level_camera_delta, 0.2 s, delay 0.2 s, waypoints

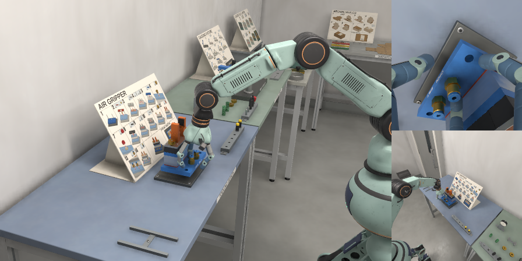R 9 694 1283, -15 99 6, -93 -16 34, 64, tips 0 -39 146, 34 19 146, -36 20 147. Base. Camera 768, 1 41 91, 100 -3 0

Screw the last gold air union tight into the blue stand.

R509500494500500500507t500496500i504502500m498501500 B500500500
